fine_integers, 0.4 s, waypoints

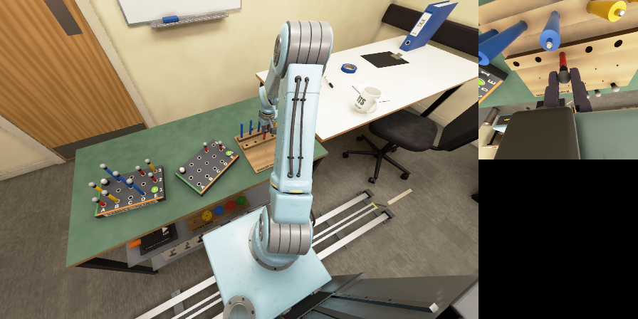R 499 -215 95, 1 0 -100, 1 -100 0, 17. Camera 6 153 698, 52 -25 -81, -43 -90 0
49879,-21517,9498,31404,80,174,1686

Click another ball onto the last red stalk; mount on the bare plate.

49864,-21510,8860,31398,77,168,0
